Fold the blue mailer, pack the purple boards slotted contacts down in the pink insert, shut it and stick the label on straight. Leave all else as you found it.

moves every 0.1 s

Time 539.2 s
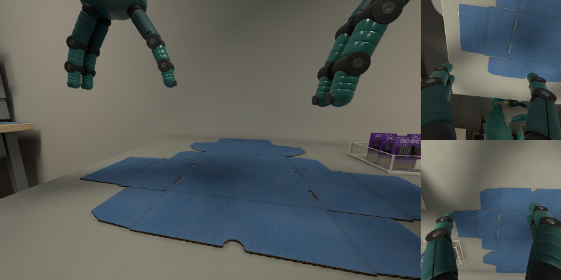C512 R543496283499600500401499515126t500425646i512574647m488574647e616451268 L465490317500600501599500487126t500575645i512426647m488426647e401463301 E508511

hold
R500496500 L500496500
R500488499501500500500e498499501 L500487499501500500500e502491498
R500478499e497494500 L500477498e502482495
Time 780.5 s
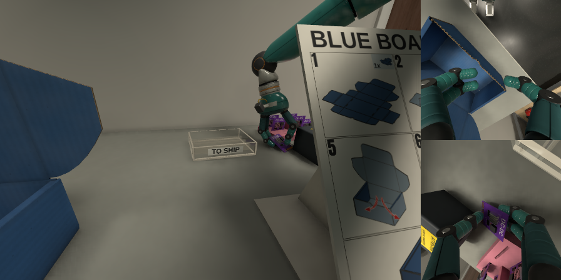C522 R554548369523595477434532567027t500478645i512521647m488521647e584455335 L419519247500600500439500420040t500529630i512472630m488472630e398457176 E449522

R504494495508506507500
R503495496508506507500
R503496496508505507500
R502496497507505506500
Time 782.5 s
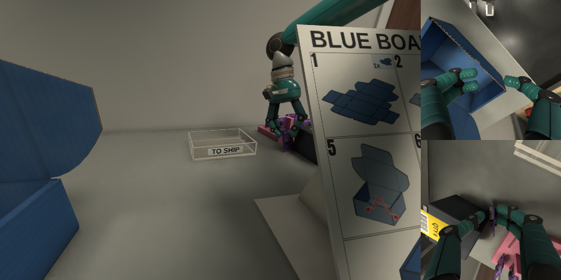C522 R556540366515597481440524577020t500481646i512518646m488517647e594450328 L419519247500600500439500420040t500529630i512472630m488472630e398457176 E449522

R500500500501500501500
R500499501503502502500
R500498501505503504500t500504500i500497500m500497500
R500498500506502505500t500505498i500497499m500496499
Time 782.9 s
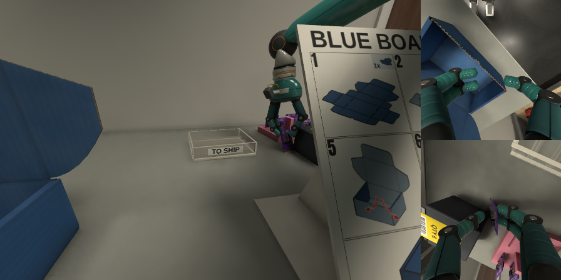C522 R556540366511598485442519579019t500481646i512518646m488518647e596449327 L419519247500600500439500420040t500529630i512472630m488472630e398457176 E449522

R500499500506500504500t500503500i500497500m500497500
R499499501504500503500t500505499i500497499m500496499
R499500502503500502500t500509497i500493498m500493498
Rt500501500i500499500m500498500
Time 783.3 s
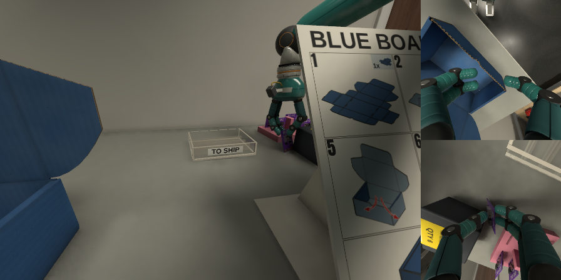C522 R555539367506599492441511580008t500488644i512513645m488513646e599448324 L419519247500600500439500420040t500529630i512472630m488472630e398457176 E449522

R500500500t500496501i500502501m500502501
Rt500496502i500503501m500502501
Rt500502501i500497501m500496501
hold
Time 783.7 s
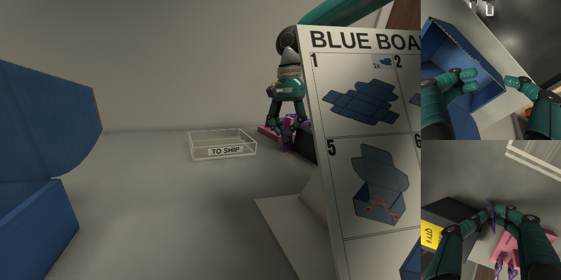C522 R555539367506599492441510580010t500486645i512514646m488513647e599448324 L419519247500600500439500420040t500529630i512472630m488472630e398457176 E449522

Rt500504500m500495500
Rt500504500i500495500m500494499
Rt500504500i500495500
Rt500505500i500495500m500499500
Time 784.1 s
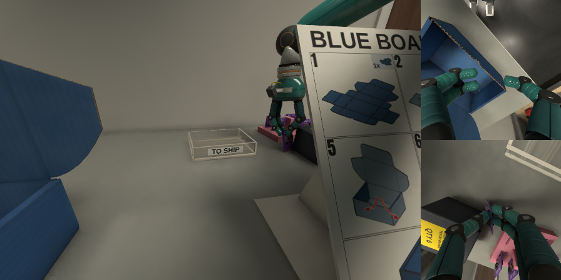C522 R555539367506599492441510580000t500491646i512508647m488508647e599448324 L419519247500600500439500420040t500529630i512472630m488472630e398457176 E449522

Rt500503499i500498499m500497499
Rt500508495i500494496m500491496
Rt500513492i500489493m500486493
Rt500514492i500489494
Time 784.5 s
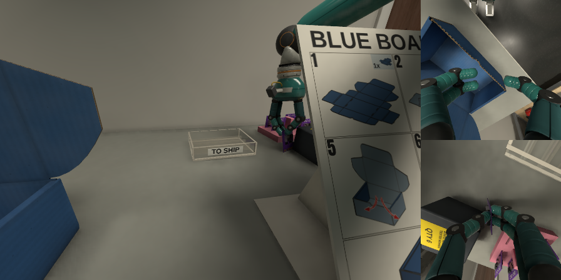C522 R555539367506599492441510580000t500492645i512507646m488507647e599448324 L419519247500600500439500420040t500529630i512472630m488472630e398457176 E449522

Rt500514493i500489495
hold
hold
R500497500
R499494501
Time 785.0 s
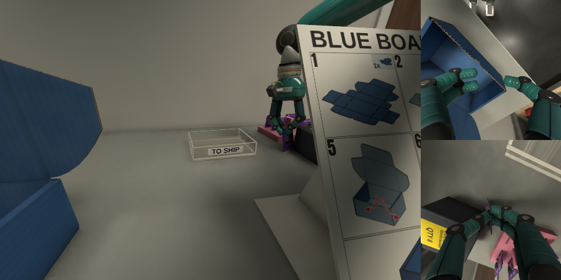C522 R555538367506599492441510580000t500493644i512507646m488506647e599448324 L419519247500600500439500420040t500529630i512472630m488472630e398457176 E449522

R498489502
R498485503
R498482503
R499482504501501501500
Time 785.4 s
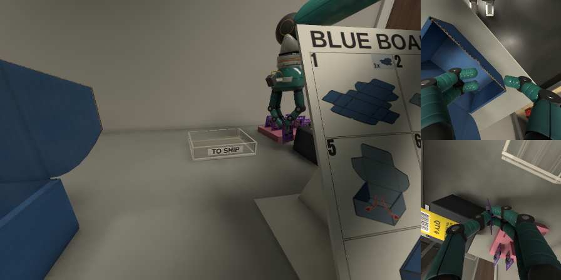C522 R555532368506600492441510580000t500493644i512507646m488506647e600447323 L419519247500600500439500420040t500529630i512472630m488472630e398457176 E449522

R503482510504506502500
R507484516507511503500
R511490521509512504500
R513496523509512505500
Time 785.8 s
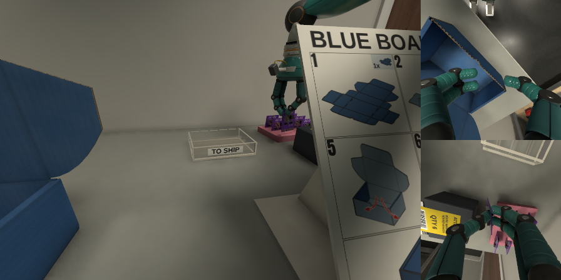C522 R558526376500600503454498589000t500493644i512507646m488506647e603446320 L419519247500600500439500420040t500529630i512472630m488472630e398457176 E449522

R514499523509512504500
R514500523509511504500
R512501519506508503500
R508503513503504501500
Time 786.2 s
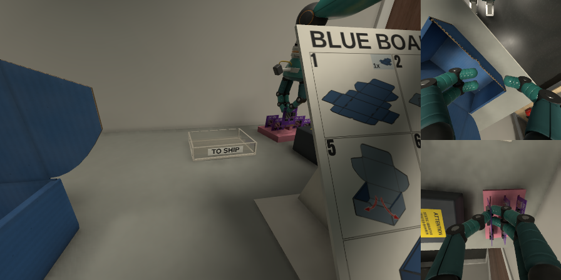C522 R563526385496599513467487594000t500493644i512507646m488506647e605445318 L419519247500600500439500420040t500529630i512472630m488472630e398457176 E449522

R504503507
hold
hold
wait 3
R499499500t500513494i500490496m500486494
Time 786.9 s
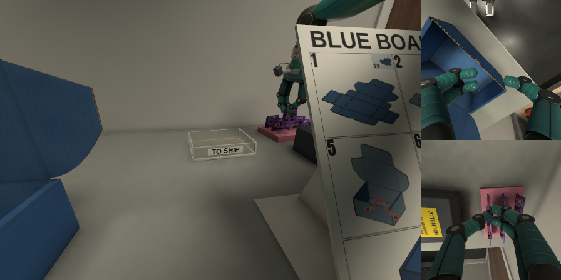C522 R564527386496599514468486594000t500493644i512507646m488506647e604445318 L419519247500600500439500420040t500529630i512472630m488472630e398457176 E449522

hold
hold
hold
R499503502
R498507505
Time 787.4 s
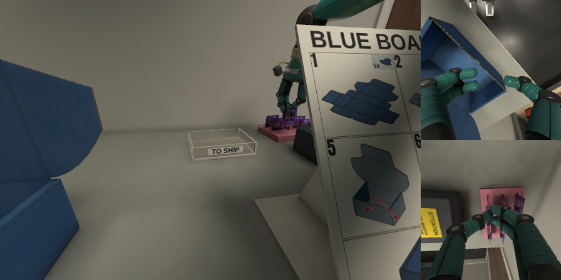C522 R564526387496599514468486594000t500492645i512506646m488506647e604446319 L419519247500600500439500420040t500529630i512472630m488472630e398457176 E449522

R499512504
R500514501
R500512500
R500509499500500501500
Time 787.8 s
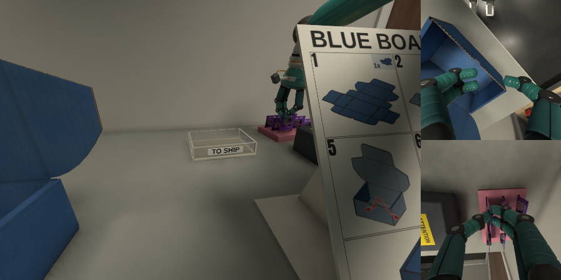C522 R563532388497599514468486594000t500492645i512506646m488506647e602447321 L419519247500600500439500420040t500529630i512472630m488472630e398457176 E449522

R500507500
R500506500
R500507500
R500507499
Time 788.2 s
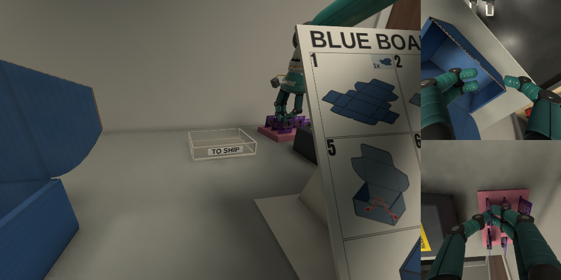C522 R563535388496599514468486594000t500492645i512506646m488506647e602447321 L419519247500600500439500420040t500529630i512472630m488472630e398457176 E449522

R500504500
R500501500
hold
R500500500
R500501500
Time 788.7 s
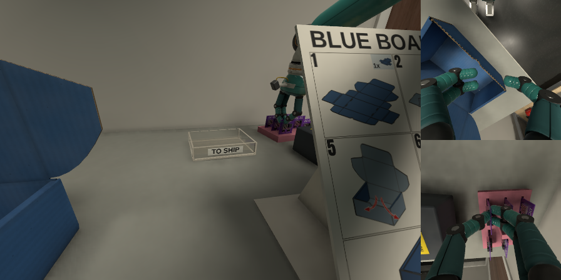C522 R564536388496599514468486594000t500492645i512506646m488506647e601447322 L419519247500600500439500420040t500529630i512472630m488472630e398457176 E449522

R500504500
R500507500t500510495i500493497m500490495
R500506500t500504498i500498499m500496498
Rt500499500i500501500m500501500
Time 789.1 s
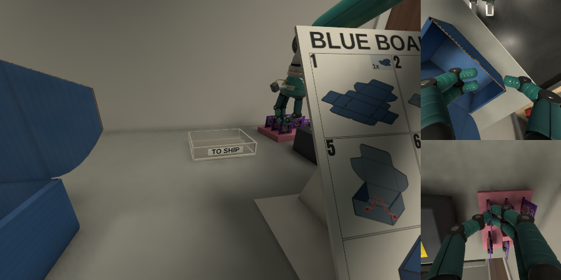C522 R564538388496599514468485594000t500493644i512507646m488507647e601447322 L419519247500600500439500420040t500529630i512472630m488472630e398457176 E449522

Rt500497500i500502500m500502500
Rt500496501i500503500m500503500
Rt500494501i500504500m500504500
Rt500491502i500505500m500508500
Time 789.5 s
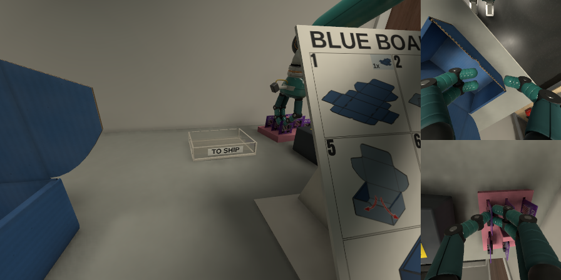C522 R564538388496599514468486594003t500491643i512511646m488510647e601447322 L419519247500600500439500420040t500529630i512472630m488472630e398457176 E449522

Rt500489503m500506500
Rt500489503m500503500
Rt500491502
R500497500t500501500
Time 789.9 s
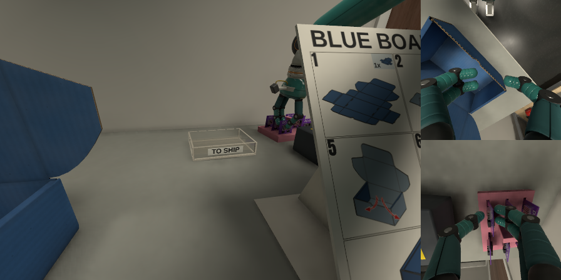C522 R564539388496599513468486594018t500479646i512514646m488515647e601448322 L419519247500600500439500420040t500529630i512472630m488472630e398457176 E449522

R500486500
R500476500t500499499i500506500m500506500
R500475500499500499500t500488500i500514500m500514500
R500479502497500499500t500486500i500516500m500516500
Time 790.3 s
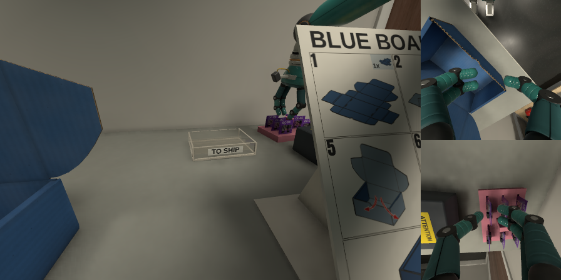C522 R564529388496599513468487594030t500475646i512522647m488523647e602446320 L419519247500600500439500420040t500529630i512472630m488472630e398457176 E449522

R506484508496501499500
R512487514496501499500
R515491518496501499500
R516496519496501499500
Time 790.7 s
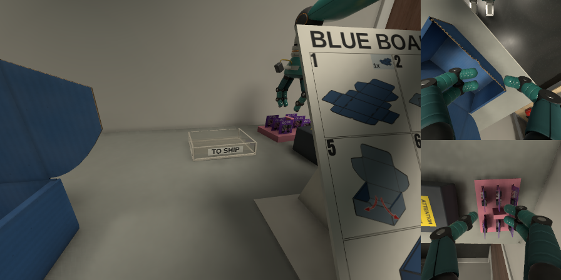C522 R569524394498600507469493595046t500468646i512531647m488531647e600447323 L419519247500600500439500420040t500529630i512472630m488472630e398457176 E449522

R517499520496501498500
R517499520496501498500
R515499517497501499500
R511499513498501499500
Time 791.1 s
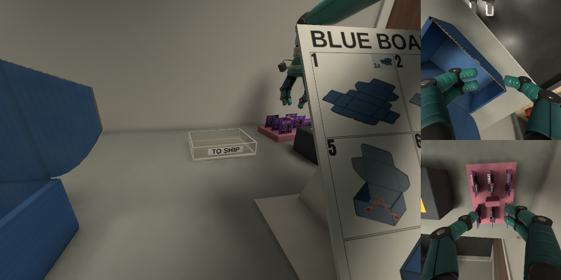C522 R575524401499600501470499596046t500468646i512531647m488531647e593451329 L419519247500600500439500420040t500529630i512472630m488472630e398457176 E449522

R506499507499500499500
hold
hold
hold
R496512498505500501500t500501500i500499500m500499500
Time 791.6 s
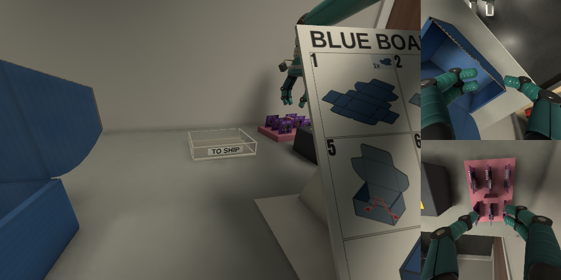C522 R577524403500600500470500596046t500468646i512531647m488531647e591452331 L419519247500600500439500420040t500529630i512472630m488472630e398457176 E449522

R493524496511500503500
R495526495512500504500
R497523496511500504500
R498518499507500503500
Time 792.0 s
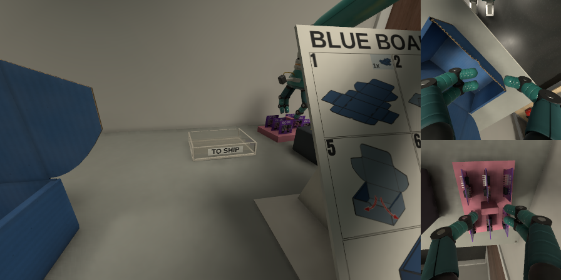C522 R574533402496599514471485594045t500469646i512530647m488531647e597449326 L419519247500600500439500420040t500529630i512472630m488472630e398457176 E449522

R499513500
R500509500
R500506500
R500503500
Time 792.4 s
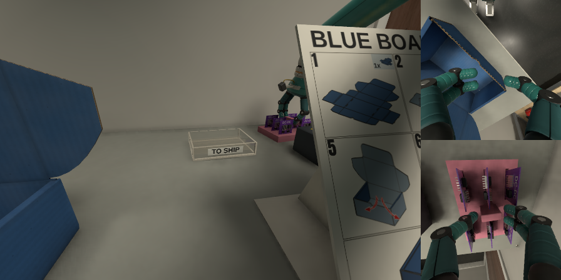C522 R574538402494598519471481594045t500469646i512530647m488531647e597450326 L419519247500600500439500420040t500529630i512472630m488472630e398457176 E449522

hold
hold
hold
R499500499t500503500i500499500m500498500
Rt500507498i500495499m500494499
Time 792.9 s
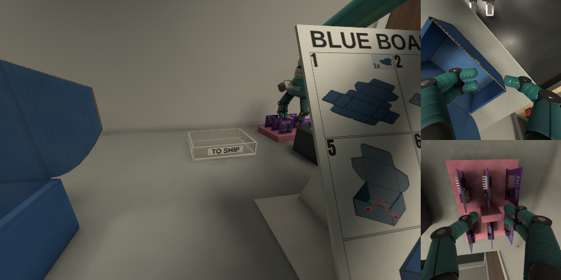C522 R574539401494598518471481594044t500469646i512530647m488530647e597450326 L419519247500600500439500420040t500529630i512472630m488472630e398457176 E449522

R500500499t500505500i500495500m500494500
Rt500505500i500495500m500495500
Rt500503501i500496501m500499500
Rt500504500i500496500
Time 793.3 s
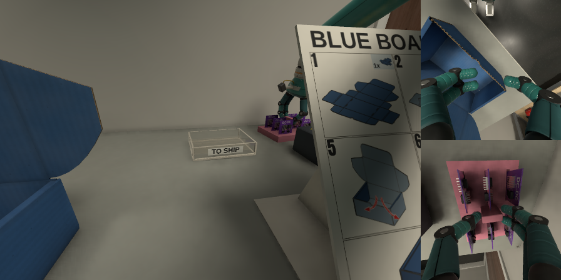C522 R574539401494598519471481594034t500475645i512525646m488526647e597450326 L419519247500600500439500420040t500529630i512472630m488472630e398457176 E449522

Rt500499500i500495500
Ri500495500
Ri500495500
Ri500494500
Ri500494500
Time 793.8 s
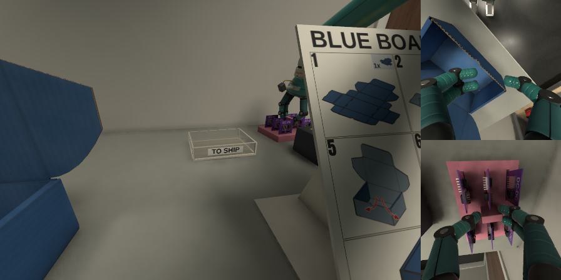C522 R574539401494598518471481594032t500474646i512521647m488527647e597450326 L419519247500600500439500420040t500529630i512472630m488472630e398457176 E449522

Ri500493499
Ri500493499
Ri500493499
hold
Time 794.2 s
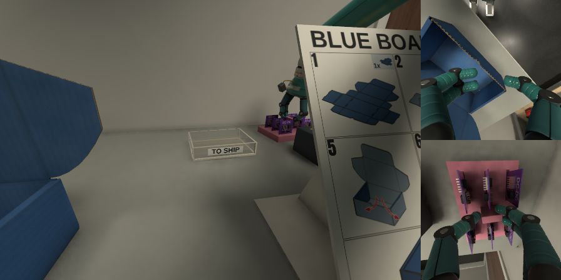C522 R574539401494598518471481594029t500474646i512515647m488527647e597450326 L419519247500600500439500420040t500529630i512472630m488472630e398457176 E449522

Ri500494500
Ri500494500
Ri500493499
Ri500492499
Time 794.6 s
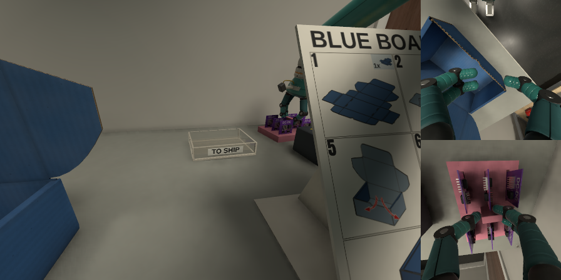C522 R574539401494598518471481594027t500474646i512510648m488527647e597450326 L419519247500600500439500420040t500529630i512472630m488472630e398457176 E449522

Rt500509498i500493497m500493499
Rt500517494i500488493m500487496
R500500500t500524490i500484491m500481494
R500498500t500516494i500490495m500485496
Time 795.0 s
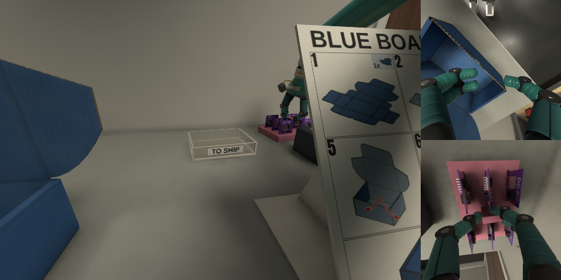C522 R574539401494598518471481594020t500478645i512505645m488525646e597450326 L419519247500600500439500420040t500529630i512472630m488472630e398457176 E449522

R499494500t500515495i500492497
R499490500
R500486500
R500480501
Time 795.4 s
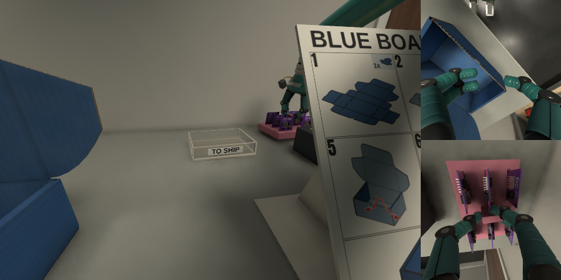C522 R574536401494598518471481594020t500477645i512505645m488525647e598449325 L419519247500600500439500420040t500529630i512472630m488472630e398457176 E449522

R500478500t500518493i500490495m500484495
R500485500t500520492i500489494m500482494
Rt500522491i500487494m500480494
Ri500488494m500480493
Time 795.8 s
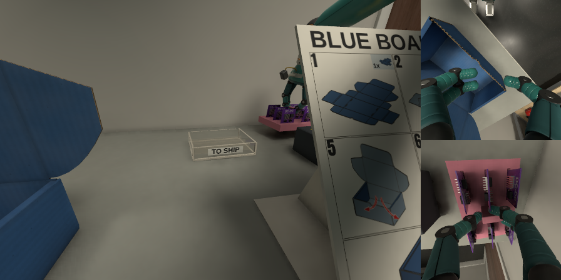C522 R574529401494598518471481594020t500478645i512504645m488525646e600447323 L419519247500600500439500420040t500529630i512472630m488472630e398457176 E449522

Rt500522491
R499496500 L499499498t500494499i500504500m500504500
R498483499 L494493489m500505500
R496470496 L489486479t500496500i500504501
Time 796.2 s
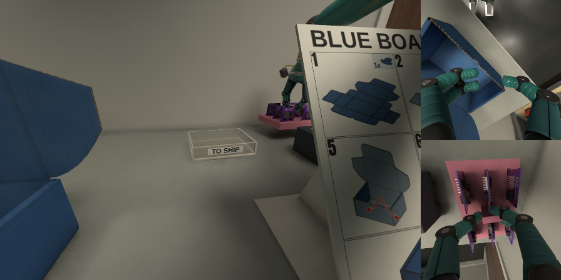C522 R574528401494598518471481594020t500478645i512504645m488525646e600447322 L418518246500600500439500420036t500526629i512473630m488474630e398456174 E449522

R485466486 L485481471500501500500t500500499i500500501m500501500
R473468477 L481478466t500496498i500503499m500503499
R466473473 L480477465500501499500t500502500i500501500m500501500
R463477471 L481478466t500497499i500505498m500505498
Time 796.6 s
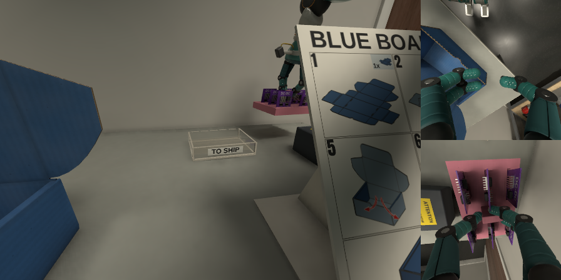C522 R563512393494598519471480594020t500478645i512504645m488525646e604443318 L410508231500600500439500421028t500523628i512476630m488478630e400452158 E449522

R462479469 L484481471t500502501i500500501m500500501
R463480469e501501499 L488486478t500498500i500502500m500502500
R463480470i500489495m500479493e499503503 L494492488t500501501i500499501m500498501e505494488
R462480471
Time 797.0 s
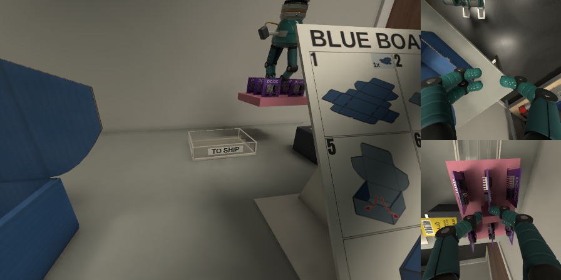C522 R549504381494598519471481594020t500478645i512504645m488525646e604443317 L405502221500600500438500421027t500523629i512478630m488480630e403449147 E449522

R462479470
R462481469
R462480469 L499500500
R462480470500500500500
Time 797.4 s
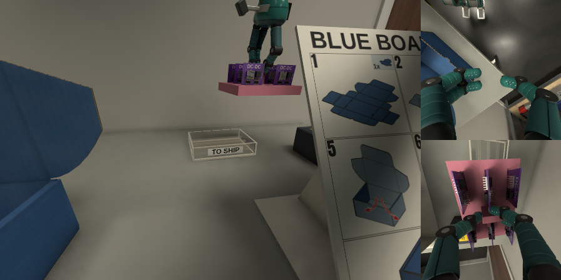C522 R530495365494598519471481594020t500478645i512504645m488525646e600444321 L405502221500600500438500421029t500524629i512477631m488478630e403449147 E449522

R462480470
R462480470
R462480469
R462480469i500490496
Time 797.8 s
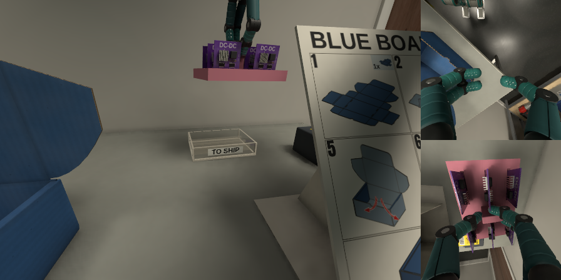C522 R515487353494598519471480594020t500478645i512504645m488525646e588445330 L405502221500600500438500421029t500524629i512477631m488478630e403449148 E449522

R463481468
R465482466e461497515
R469483461e462492510
R474486457
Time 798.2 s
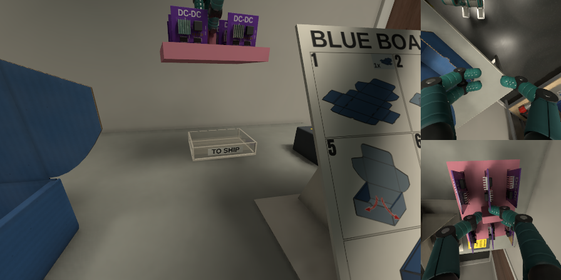C522 R498478336494598518471481594020t500478645i512504646m488525646e571443336 L405502221500600500438500421029t500524629i512477631m488478630e403449148 E449522

R482490454
R488492450
R493495449500500500500
R496497449
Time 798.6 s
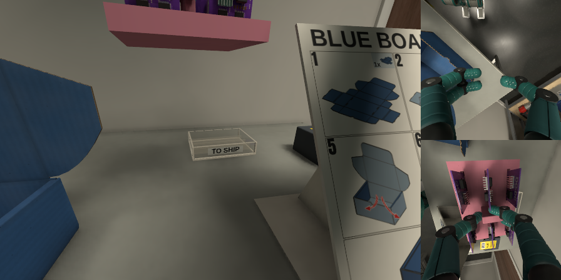C522 R492474314494598519471480594020t500478645i512504646m488525646e558439337 L405502221500600500438500421029t500524629i512477631m488478630e403449148 E449522

R497498447500499500500
R498499447499497500500
R497501449499496500500e468484491
R494504450499496500500
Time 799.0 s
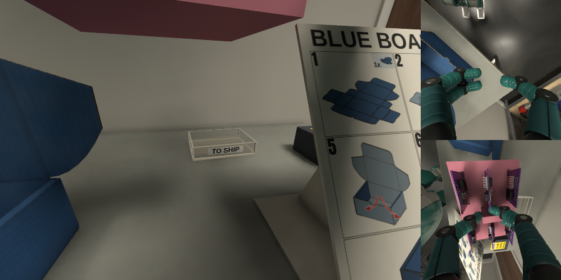C522 R491474291494598519467480592020t500478645i512504646m488525646e543433334 L405502221500600500438500421029t500524629i512477631m488478630e403449148 E449522

R487513454499495500500
R479523461499495500500
R473531474499495500500
R469537485500495500500
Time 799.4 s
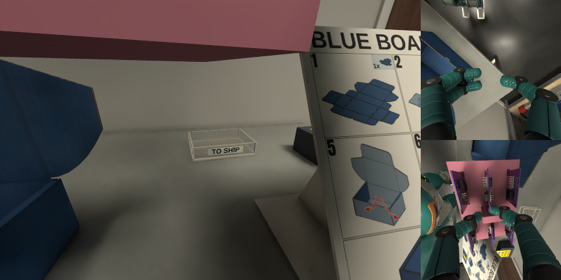C522 R482484274493598518461481590020t500478645i512504646m488525646e523433329 L405502221500600500438500421029t500524629i512477631m488478630e403449148 E449522

R468540492500495500500
R469539496499495501500
R473534498499495501500i500491496m500479492
R479526500500496501500
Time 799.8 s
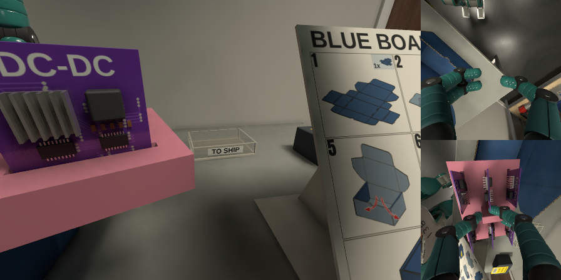C522 R469501271492598517454481587020t500478645i512504646m488525646e510443327 L405502221500600500438500421029t500524629i512477631m488478630e403449148 E449522

R489514500
R497504500
hold
hold
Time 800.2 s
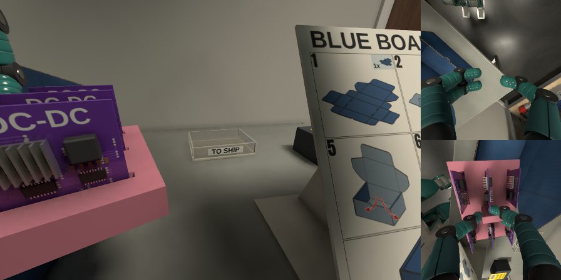C522 R466504271491598517453481586020t500478645i512504646m488525646e508445326 L405502221500600500438500421029t500524629i512477631m488478630e403449147 E449522

hold
hold
L500499500
hold
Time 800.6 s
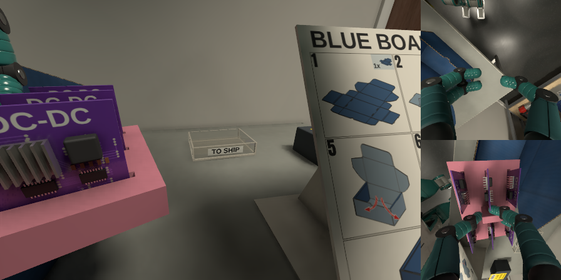C522 R466504271491598517453481586020t500478645i512504646m488525646e508445326 L405502221500600500438500421029t500524629i512477631m488478630e403449148 E449522

L501499500
hold
hold
hold
Rt500523490i500492497 B500501499
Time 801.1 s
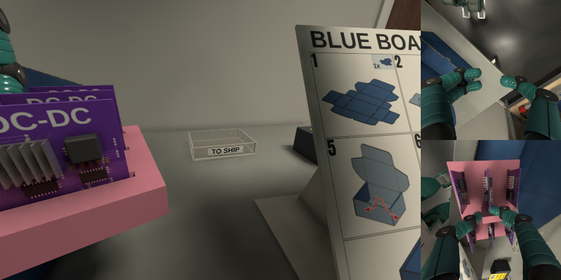C522 R466504271491598517453481586020t500478645i512504646m488525646e508445327 L405502221500600500438500421029t500524629i512477631m488478630e403449147 E449522

B500503497
B500506493
L499500499 B500510489
B500513485
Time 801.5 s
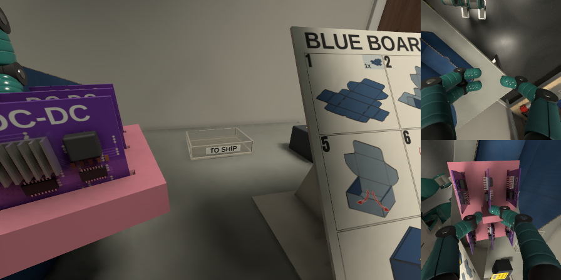C522 R466504271491598517453481586020t500478645i512505646m488525646e508445327 L405501221500600500438500421029t500524629i512477631m488478630e404449147 E448522

B501516482
B501519479
B501522476
B501524472
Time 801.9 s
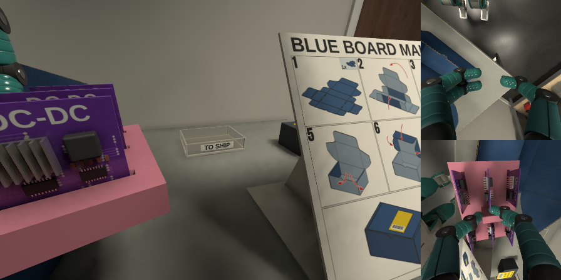C522 R466504271491598517453481586020t500478645i512505646m488525646e508445326 L405501221500600500438500421029t500524629i512477631m488478630e403449147 E449522

B501527470
B501529467
B501531465
B501533463
